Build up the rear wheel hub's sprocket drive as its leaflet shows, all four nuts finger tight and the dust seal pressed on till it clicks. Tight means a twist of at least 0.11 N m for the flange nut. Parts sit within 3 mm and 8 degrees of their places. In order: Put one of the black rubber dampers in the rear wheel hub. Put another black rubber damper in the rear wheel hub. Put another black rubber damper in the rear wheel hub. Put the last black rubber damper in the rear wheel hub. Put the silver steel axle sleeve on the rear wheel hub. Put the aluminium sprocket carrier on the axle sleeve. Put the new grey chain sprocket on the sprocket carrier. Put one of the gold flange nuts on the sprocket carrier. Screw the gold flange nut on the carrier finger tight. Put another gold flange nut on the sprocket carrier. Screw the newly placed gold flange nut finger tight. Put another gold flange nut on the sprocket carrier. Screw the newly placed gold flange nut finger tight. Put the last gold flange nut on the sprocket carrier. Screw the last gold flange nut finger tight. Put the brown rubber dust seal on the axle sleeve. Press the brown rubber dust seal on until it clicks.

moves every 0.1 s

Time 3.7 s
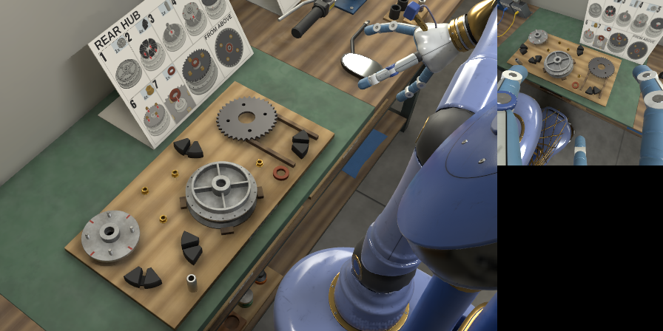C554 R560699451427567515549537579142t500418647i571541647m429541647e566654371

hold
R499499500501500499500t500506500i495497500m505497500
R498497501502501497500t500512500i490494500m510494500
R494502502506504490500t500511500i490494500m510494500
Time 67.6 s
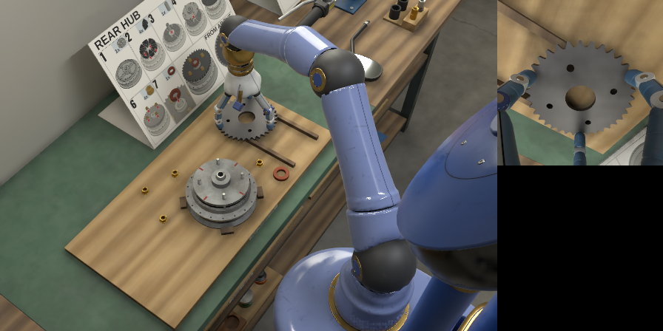C554 R498781495509599494419511558125t500430647i562535646m438535646e537690437

R500500500t500539498
R500493500
R500483497
R497468485
R493458471501500501500
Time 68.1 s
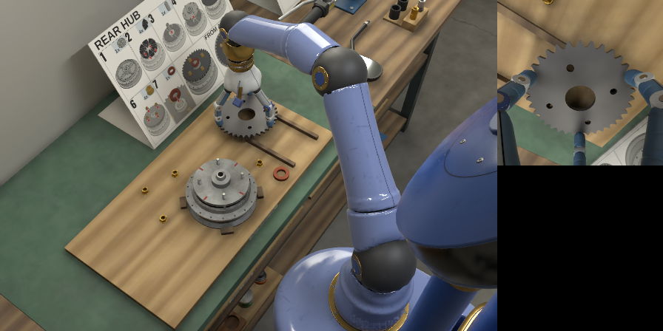C554 R498777494509599494419511558125t500430647i561535646m438535646e538685434

R490458458501500502500
R489465449501500502500
R488472445501500502500
R488476443501500502500
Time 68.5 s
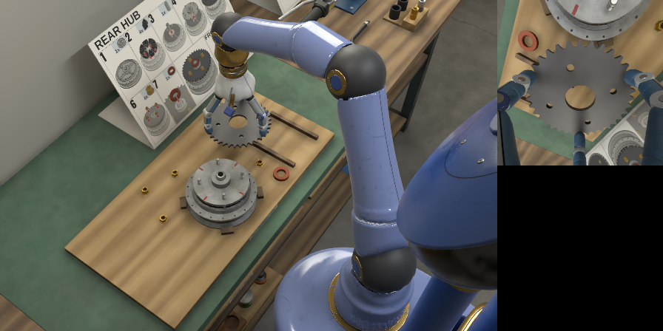C554 R492760471505600497419506558125t500430647i561535646m438535646e542670417

R487480441501500502500
R487485440501500502500
R487493442500499502500
R489500448500499502500
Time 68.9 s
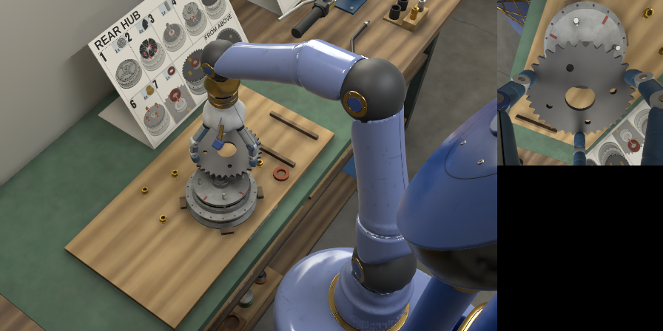C554 R487754446502600500419502558125t500430647i561535646m438535646e544660399

R492507465500500501500
R496510482
R499507494
hold
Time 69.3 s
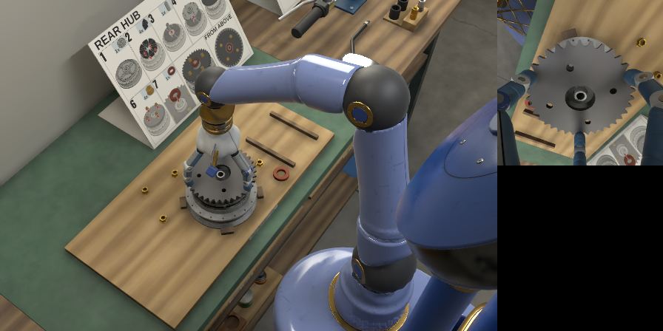C554 R484759436501600500419501559125t500430647i562534646m438535646e544659395

hold
hold
R500502500
R500506499501499501500
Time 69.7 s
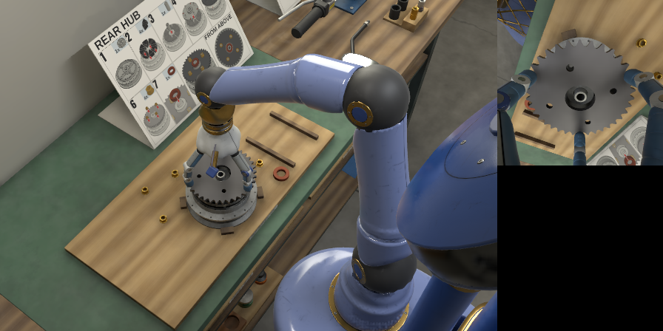C554 R484759436501600500419501558125t500430647i562534646m438535646e544659396

R500508499
R500507499
R500506500
R500505500
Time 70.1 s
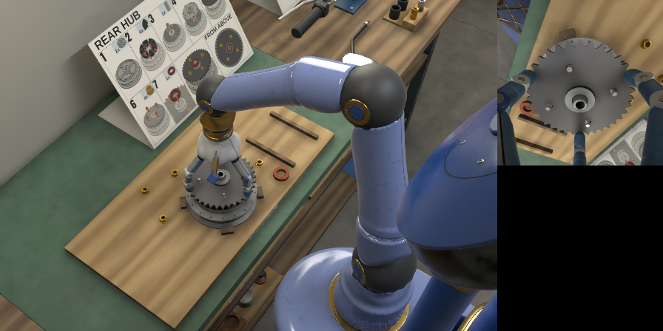C554 R484764436500600501418500558125t500430647i562534646m438535646e543660397

R500502500
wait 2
R501501500t500535499i453474495m546474495
Rt500520502i472485502m528485502
Rt500503501i494497502m506497502
R500500500t500497500i501502501m498502501
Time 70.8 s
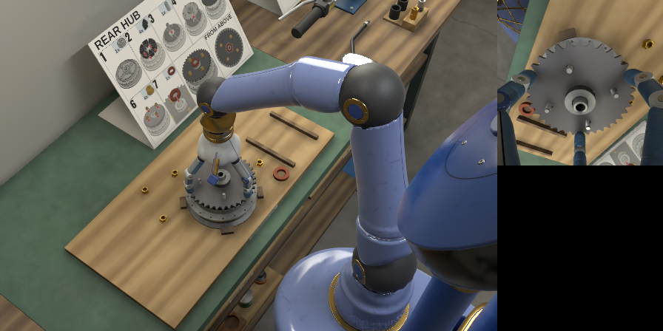C554 R484764436500600500418500558125t500430647i562535647m439535647e543660397

Ri502502500m498502500
Rt500497500i502503500
R500498500t500497499m498502499
R500491500
R501486500t500499500m499500500
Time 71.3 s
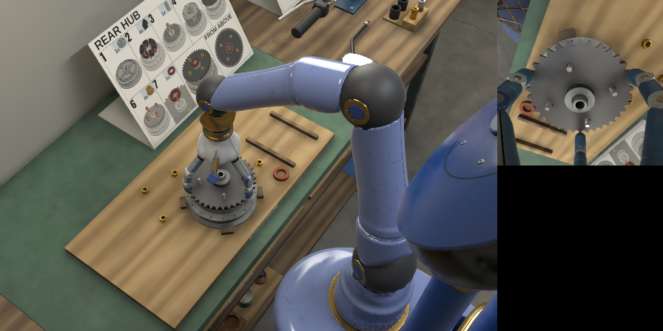C554 R484763436500600501418500558132t500426646i564537647m436537647e543660396

R501483499t500501500i500499500m500499500
R500486500
R500493500
hold
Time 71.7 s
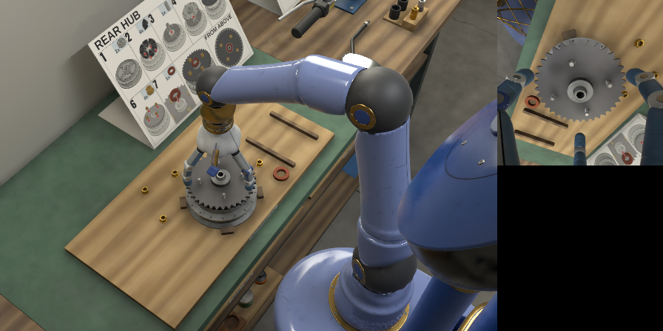C554 R484757436500600501418500558131t500427646i564537647m436536647e545659394

R500500500
hold
R500497500t500505500i496498500m505497500
R500493500t500511500i491495500m510495500
R500484500t500511500i490495500m511494500
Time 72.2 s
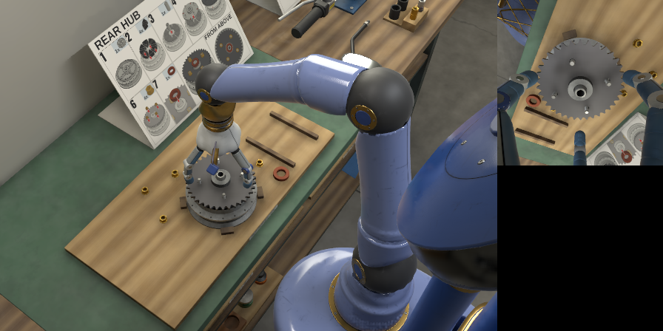C554 R484755436500600501418500558116t500434646i558533647m443533647e545658393

R500474500t500508500i490495500m511494500
R500465500t500505500i490494500m510494500
R499458501t500504500i490494500m511494500
R495456503500497499500t500505500i490494500m511494500
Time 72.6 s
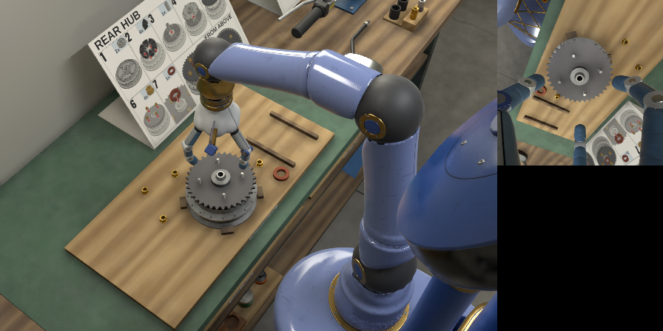C554 R484738436500600501418499557093t500441646i546527647m455526647e547657388

R489457506500493499500t500507500i490494500m510494500
R480471512499486500500t500509500i490494500m510494500e492505521
R470493518499479500500t500509500i490494500m510494500e484512536
R467513521500477499500t500508500i489494500m510494500
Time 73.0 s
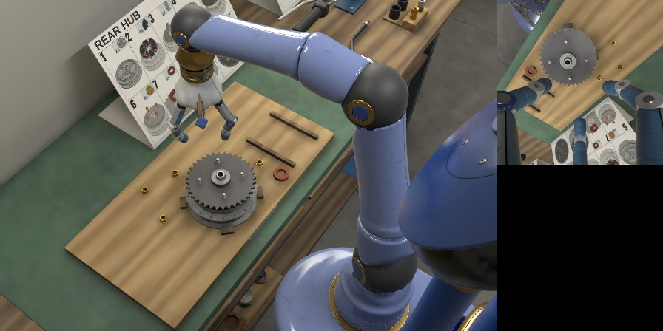C554 R474730442500600500407500536069t500451646i535520647m467519647e543659396

R468527519500478499500t500511500i489494500m511494500
R472535516500481500500t500512500i489494500m511494500
R475539515500483501500t500512500i489494500m511494500
R478541512500485501500t500512500i489494500m509495500
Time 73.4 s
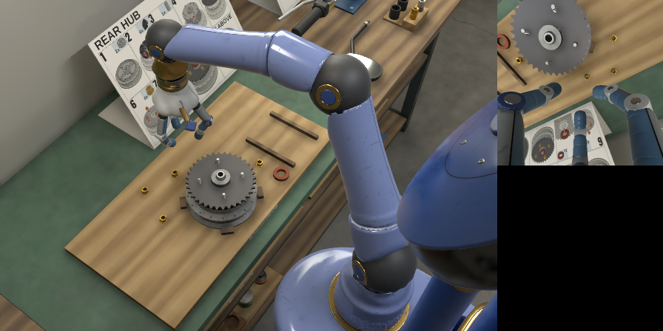C554 R462745449501600499400501508040t500465647i522513647m479512647e534668411

R482543510500487501500t500512500i495497500m505497500
R485546508501490501500t500512500i496497500m503498500
R489547507501493501500t500506500i498499499m502499499
R494544504500495501500t500506497i487493494m512493494
